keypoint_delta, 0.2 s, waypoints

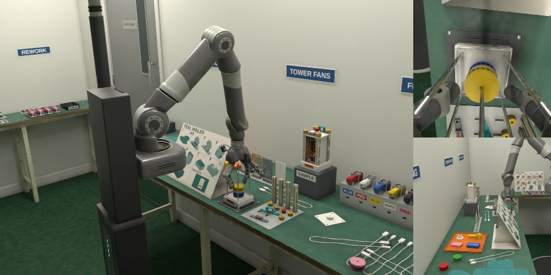R 112 774 1732, 0 100 0, 77 0 64, 58, tips 0 -41 175, 30 122 159, 0 40 178, -30 122 159. Base. Camera 881, -1 31 95, 100 4 0

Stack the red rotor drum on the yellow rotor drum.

R500500500496500497503500503t500500500i500502499m500500500r500502498
